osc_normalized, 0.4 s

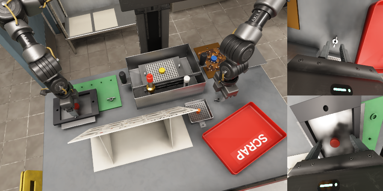R 497 -469 40, -1 1 -100, -100 -6 1, 92. L 584 186 47, 0 0 -100, 99 13 0, 32. Base. Camera 996 -152 865, -51 0 -86, 16 98 -9

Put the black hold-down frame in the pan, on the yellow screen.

[-0.070, 0.163, 0.492, -0.008, -0.005, 0.000, -1.00, 0.000, 0.000, 0.000, 0.000, 0.000, 0.000, 0.42, 0.000, 0.000, 0.000]
